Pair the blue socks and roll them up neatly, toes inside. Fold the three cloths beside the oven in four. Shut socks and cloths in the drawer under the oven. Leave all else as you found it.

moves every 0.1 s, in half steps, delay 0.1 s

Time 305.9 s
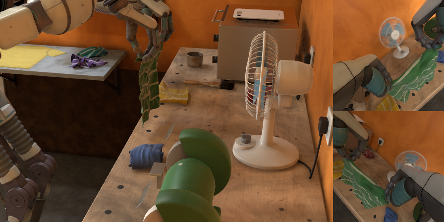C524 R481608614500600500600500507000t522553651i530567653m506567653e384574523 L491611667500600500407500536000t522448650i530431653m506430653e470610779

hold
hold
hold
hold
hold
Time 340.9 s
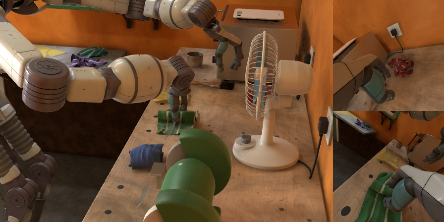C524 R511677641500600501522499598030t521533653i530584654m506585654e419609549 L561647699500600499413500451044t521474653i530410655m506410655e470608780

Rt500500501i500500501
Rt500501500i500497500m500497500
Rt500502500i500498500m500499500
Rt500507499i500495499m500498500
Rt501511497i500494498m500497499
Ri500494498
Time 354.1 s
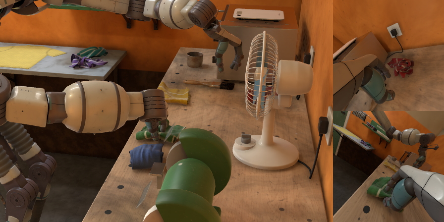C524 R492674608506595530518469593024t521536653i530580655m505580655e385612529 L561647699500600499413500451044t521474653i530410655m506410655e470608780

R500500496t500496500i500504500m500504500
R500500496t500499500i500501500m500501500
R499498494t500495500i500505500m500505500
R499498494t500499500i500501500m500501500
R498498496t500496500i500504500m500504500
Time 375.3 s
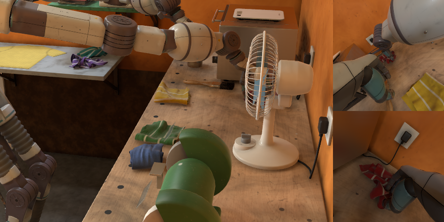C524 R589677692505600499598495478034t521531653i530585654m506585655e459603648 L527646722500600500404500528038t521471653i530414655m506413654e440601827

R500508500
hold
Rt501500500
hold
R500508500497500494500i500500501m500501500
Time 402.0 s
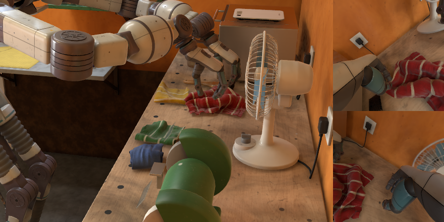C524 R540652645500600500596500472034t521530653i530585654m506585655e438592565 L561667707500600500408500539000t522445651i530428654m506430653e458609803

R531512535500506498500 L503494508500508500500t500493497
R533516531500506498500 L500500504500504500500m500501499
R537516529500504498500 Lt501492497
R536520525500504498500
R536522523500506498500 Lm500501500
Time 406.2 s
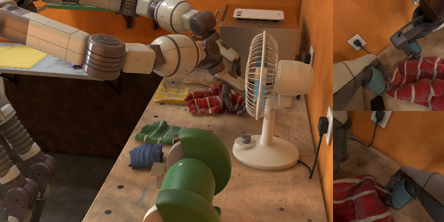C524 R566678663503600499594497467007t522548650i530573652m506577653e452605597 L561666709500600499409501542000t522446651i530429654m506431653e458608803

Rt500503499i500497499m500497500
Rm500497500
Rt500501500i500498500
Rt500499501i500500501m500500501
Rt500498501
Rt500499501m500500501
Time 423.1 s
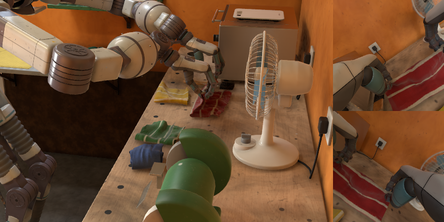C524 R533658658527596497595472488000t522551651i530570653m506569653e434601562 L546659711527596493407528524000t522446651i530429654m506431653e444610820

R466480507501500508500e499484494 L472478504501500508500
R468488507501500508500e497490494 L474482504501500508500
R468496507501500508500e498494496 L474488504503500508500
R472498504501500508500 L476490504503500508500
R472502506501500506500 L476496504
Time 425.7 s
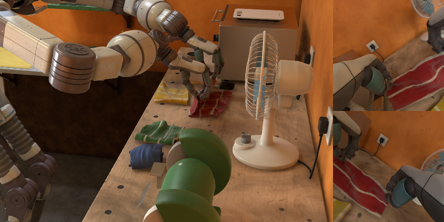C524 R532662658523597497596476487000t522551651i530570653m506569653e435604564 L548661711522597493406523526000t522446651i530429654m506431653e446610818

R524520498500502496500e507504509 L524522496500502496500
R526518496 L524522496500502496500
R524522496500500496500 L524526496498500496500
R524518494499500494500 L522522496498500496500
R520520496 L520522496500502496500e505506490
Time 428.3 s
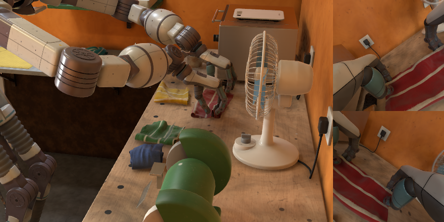C524 R544673656522598497597478486018t522539653i530578654m506577655e437607569 L559674709520598493407522529017t521461653i530424655m506424654e451614810

R500482500501498508500t500499500i500501500m500501500 L500482500503500508500t500501500m500498500
R498482498501498508500t500497500i500503500m500503500 L502480502503500506500t500505500i500495500m500495500
R498480498501500508500t500499500i500500499m500501500 L500480502503500506500t500501500i500499500m500499500e510478499
R500474498501500506500t500496500i500504500m500504500 L498476500503500506500t500504500i500497500m500497500
R500472498501498506500t500499500i500501500m500501500e504476498 L500472500503500508500t500501500i500499500m500499500
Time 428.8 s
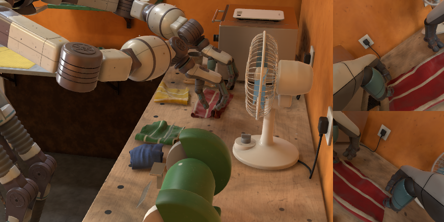C524 R543668656515599498598485487025t521535653i530581654m506581655e439603569 L559668709514599495406515529024t521464653i530420655m506420654e453610809

R500472498501498508500t500496500i500504500m500503500e504474496 L500472500503500508500t500505500i500495500m500495500
R500472498501498508500t500494500i500506500m500506500e504478496 L500472500503500506500t500507500i500493500m500493500
R494476495t500492500i500508500m500508500e499484492 L498486500t500508500i500492500m500492500
R489474491500498504500i500505500e493482485 L502492500
R485474483500496504500e488482479
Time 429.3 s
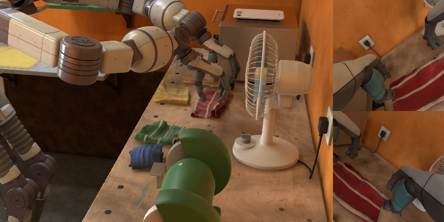C524 R542660655510600499599490489042t521527653i530589654m506590655e439597567 L559663709510599497405511529042t521473653i530411655m506410654e455606809

R478472480500496504500e486480473
R474470476501494506500
R469470470501494508500
R465472469501494506500
R463476469501494506500
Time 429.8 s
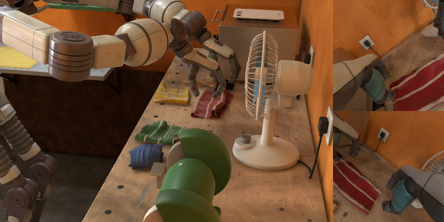C524 R534653648505600499600495494043t521526653i530590654m506590655e433592558 L559663709510599497405511529043t521474653i530410655m506410654e455607809

R467480469501494506500
R470484472501496506500
R474490478501496506500
R481492484e485486483
R489496491500498502500
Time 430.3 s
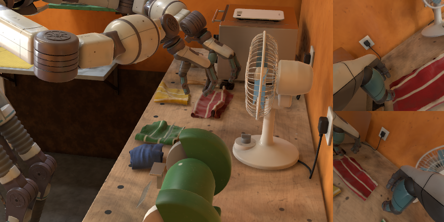C524 R526649641501600500600499498043t521526653i530590654m506590655e426589551 L558663709510599497405511529043t521474653i530410655m506410654e455607809

hold
R500502500500500502500
hold
Rt500504500i500499500m500498500 Lt501497500i500503500m500502500
R501502508t500506500i500496500m500494500 L494498503t501495500i500506500m500505500
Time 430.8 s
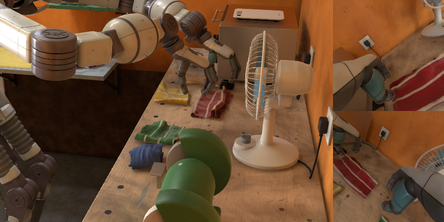C524 R525649641500600500600500498042t521527653i530590654m506590655e426588550 L559663709510599497405511529042t521473653i530411655m506410654e455606808

R502504518500502498500t500505500i500496500 L488496503
R502508524500504498500t500501500i500501500m500499500 L484498505500500502500t500498500i500502500m500501500
R503512530t500505499i500498500m500499499 L480498506t500494499i500504499m500501500
R503516532500504498500t500501500i500499500m500499500 L476500504500502502500t500501500i500501500
R503520534500504498500t500501500i500499500 L474502504t500497499i500503499m500502499
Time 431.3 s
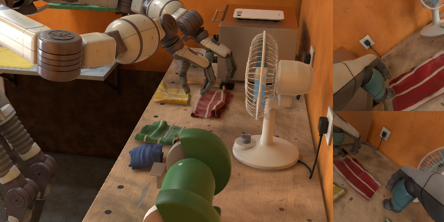C524 R526651647501600500600499496031t521534653i530586654m506585654e430591555 L554663710509600497405510530030t522467653i530417654m506415654e453606811

R503526536500504498500t500498500i500499500e520512526 L472504506500502502500t500502500i500498500m500501500
R503530534500506496500e520514526 L471508509500502502500
R503534532500506496500e518520525 L470514507t500502501
R500540528500506498500i500499500e516526525 L472520504500502502500
R502540524500506498500e512524523 L478520504
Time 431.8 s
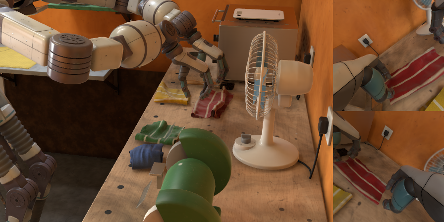C524 R527660656503600500599497490032t521532653i530585654m506584655e435596561 L546666712508600497405508531033t521469653i530416654m506415654e449607816

R502542520500504498500 L482522504500502502500
R501542516500504496500 L486526503500504502500
R501540512500504496500 L488526501
R501536508500504498500 L492524501
R500532504500504498500 L496522500500502502500
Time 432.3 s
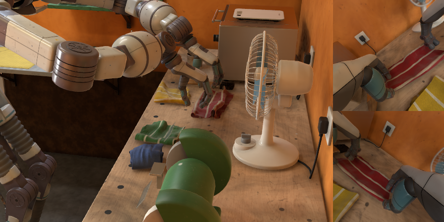C524 R527670660506600499599494486032t521532653i530584654m506584655e436603566 L542672713507600497406508533033t522469653i530416654m506415654e447609817

R500526502500504498500e503510506 L498518500
R498522502 L500516500
R500518500 L500516500
R500516500 L500516500
R500516500 L500516500e502498498
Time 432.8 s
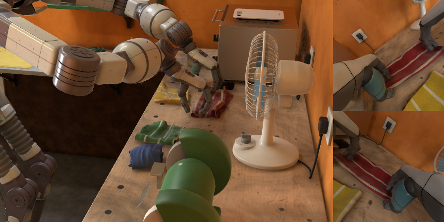C524 R527676660506600499599494485032t521532653i530584654m506584655e436606567 L542677713506600497406507534033t522469653i530416654m506415654e447611817

R498516500 L500514500
R500510500 L500512500
hold
hold
Rt501498501 Lt500501500
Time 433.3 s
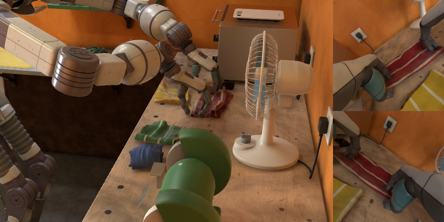C524 R527677660506600500599494485031t521533653i530584654m506584655e436606567 L542677713506600497406506534032t521468653i530416654m506415654e447610816

Rt501499501i500499500m500498500 Lt500499500i500501500m500502500
Rm500499499 L502510500i500499500m500501500
R504508498t501504499i500497499m500497499 L504508500t501495500i500502500
R506508497t501508498i500494499m500496499 Lt501490498i500505499m500502499
R506506497 L506508499500500498500
R506504499498502496500t501510498i500495499m500497499 Lt501488497i500507498m500504499
R506504499t501509498i500495499m500497499 L504504498500500496500
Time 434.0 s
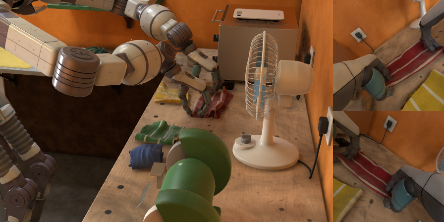C524 R528678660506600499599494485019t522539651i530578653m506579654e437607568 L542678713506600497406506534020t522460651i530421653m506418653e447610816

R504502500500500496500 L504502498t500494499m500503500
Rt500504499i500497499m500498500 Lt500496500i500503500m500502500
R502500498t500503500i500497500m500498500 L502500500498500498500m500502500
R504502498500500498500m500497500 L502500500t500497500i500503500m500503500
Rt500502500i500498500 L502502500500500498500t500496499i500504500m500503500
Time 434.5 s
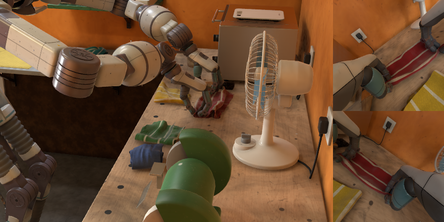C524 R529678660509600499598491484005t523548650i530572652m506576653e436607568 L543678712508600496406509534007t522451650i530426653m506423653e447611816

R502500500500500498500t500503500i500497500m500497500 L504502500500500498500m500503500
R502500500500500498500 L502502500500500498500t500496499i500504499m500503499
R502502500500500498500t500503500i500497500m500497500 L502502500500500498500m500503499
R502502500500500498500t500503499i500497499m500497500 Li500503499
Rt500504499i500496499m500497500 Lt500497499m500502500
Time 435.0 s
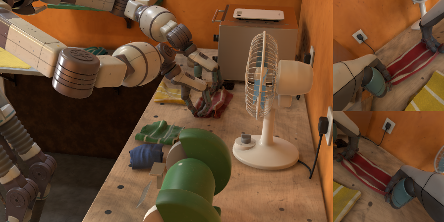C524 R529678660511599499598489485000t523550650i530570653m506572653e436608567 L544678712510599496407511534000t523449650i530429653m506427653e447611816

Lt500496499i500503499
Rt500505499i500496499m500498500 Li500504499
Ri500495499 Lm500501500
Rm500498500 Lm500501500
Rt500506498i500494498m500498499 Lt500496499
Rm500497499 Li500504499m500501500
hold
Lt500495499i500505499m500502500
hold
R500500500 Li500506499
R504494500 L504494500t500494498m500502500
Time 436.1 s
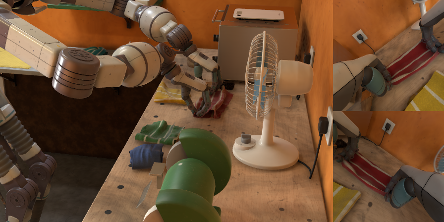C524 R529678660511599499598489485000t523551651i530569653m506568653e436608567 L544678712510599496407511534000t522448651i530429653m506430653e447611816

R508484497 L506484497500498500500i499507498
R510476495500500502500 L508478497t500493498
R510474495e506476499 L508476497500498502500m500501500
R514472495500498502500 L512474497t501492498
R516470495500498504500 L514470495500498502500i500508498m500501500
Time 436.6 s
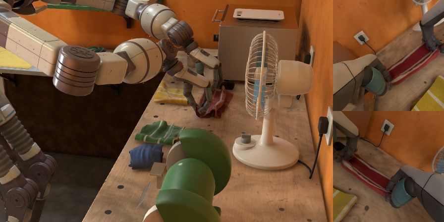C524 R531673659510600499598490485000t523551651i530569653m506568653e437603567 L546673712509600496406510533000t522448651i529430654m506432653e448609815

R517470492 L516470495502498504500
R520466494500500502500 L518466494t501492497i500509497m500502499
R521466492500500502500 L520466494500498502500t501491497
R523464492500498502500 L522466494500498504500
R525464492500498504500e510474503 L523464492502498504500
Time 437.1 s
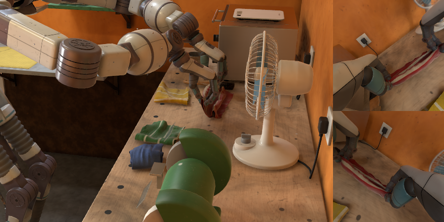C524 R537664657507600499599493485000t523551651i530569653m506568653e439599568 L550664710507600497405507531000t522448652i530430654m506433653e452606812

R527466492e510472505 L524466494502496502500e521482484
R529466491500500502500 L525466492502496502500e519480482
R531462491500500502500 L525464492e518482480
R529466489500498504500 L525468492500498502500
R527470492 L524472494500498504500
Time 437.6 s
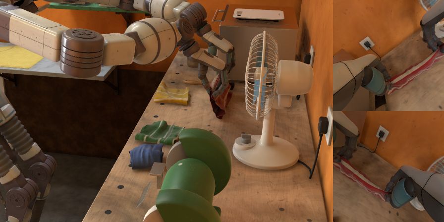C524 R544654655504600499599496486000t523551651i530569653m506568653e441592570 L557655708504600498404505529000t522448652i530430654m506433653e458602807

R529470491500500502500 L525468492
R527472492500500502500 L524470494502498502500
R525474492500498502500 L522474494502496502500
R525476492 L522472494
R525478492500500502500 L520476494500498502500
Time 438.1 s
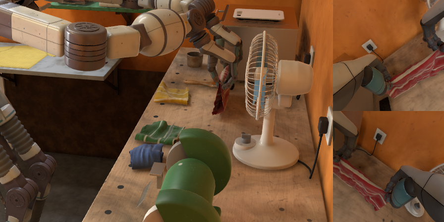C524 R552646652502600500599498488000t523551651i530569653m506568653e444588572 L563647706502600499404502527000t522448652i530430654m506433653e462599801

R522482494 L518480494
R520484496500500502500 L516482495500498502500
R516488495 L514486497
R508490497 L508492499
Re500492498 L502498500
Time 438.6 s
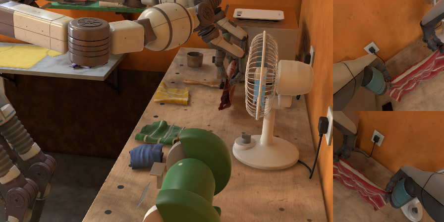C524 R557642651500600500599500488000t523551651i530569653m506568653e445587575 L567642705500600499403500526000t522448652i530430654m506433653e465597798

hold
hold
hold
hold
hold
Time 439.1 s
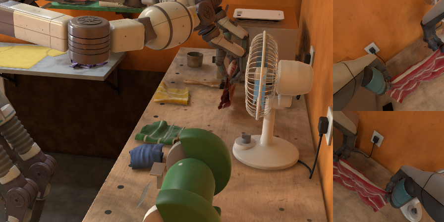C524 R557642651500600500599500488000t523551651i530569653m506568653e446586575 L567642705500600499403500526000t522448652i530430654m506433653e465597798

hold
hold
hold
hold
hold
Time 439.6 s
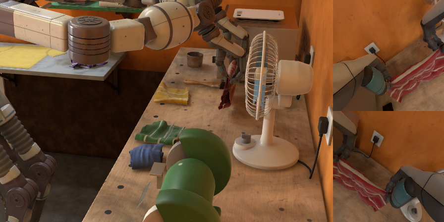C524 R557642651500600500599500488000t523551651i530569653m506568653e446586575 L567642705500600499403500526000t522448652i530430654m506433653e465597798

hold
hold
hold
L498500500
R494500501500504500500 L492498501
R486498503500506500500 L486498503e495492510
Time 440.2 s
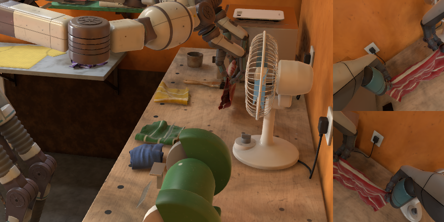C524 R557642651500600500599500487000t523551651i530569653m506568653e445586575 L567642705500600499403500526000t522448652i530430654m506433653e464597798

R480496504500504500500 L480496504
R478494504500502500500 L478494506
R476498504 L476496504
R474496506 L476496504
R474496506 L474498504
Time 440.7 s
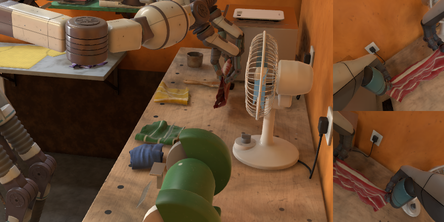C524 R550641652500600500599500484000t523551651i530569653m506568653e444586572 L561641706500600499403500526000t522448652i530430654m506433653e462596803

R472498506 L472498506500500502500
R470498505 L470498507
R470498505e493494487 L470498507
R468500507e493494487 L468500507
R464502507e491498487 L464500505e486494521
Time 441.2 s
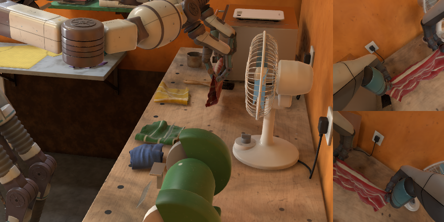C524 R543640654500600500599500484000t523551651i530569653m506568653e441585568 L553640708500600499403500526000t522448652i530430654m506433653e458597808

R462500505e489500485 L462500505e484492523
R460500505e489500485 L462500507
R460506507e491504487 L460506505
R462506507e491502487 L462504507
R464508507 L464508507
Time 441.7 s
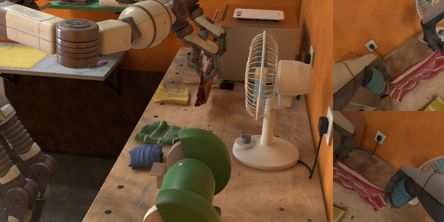C524 R533641655501600500599500484000t523551651i530569653m506568653e438586564 L543641709500600499403500526000t522448652i530430654m506433653e454596814

R468508507 L468510507
R476520504500500502500 L474522504
R486530501 L486530501500500502500
R506536497500500504500 L506534497500500504500
R524536494500498504500 L524534494
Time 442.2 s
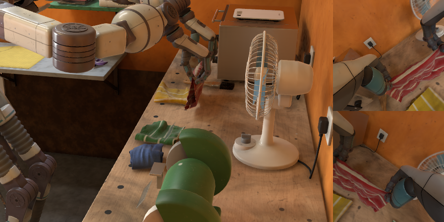C524 R526646657500600500599500485000t523551651i530569653m506567653e437589563 L537646711499600499403499526000t522448652i530430654m506433653e451599816

R532532493e507508511 L531532491502498504500
R532530493500500502500e507506511 L531530491
R532526493502500502500e507510513 L532526493500500502500
R530528493502498502500e507512513 L530528493500500502500
R530526493500498502500 L530526493
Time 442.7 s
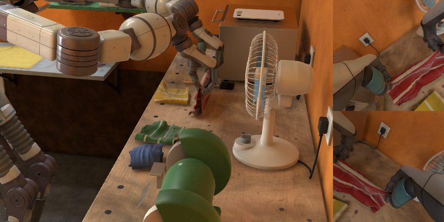C524 R534654655496600501599504485000t523551651i530569653m506567653e439592566 L545655709496600500403496525000t522448652i530430654m506433653e456602810

R530526493 L530528493500498502500
R532526493500500502500 L532526495
R532524493 L530526493500500502500
R528524496500500502500 L528526494e514504479
R526524496 L528524494502498502500
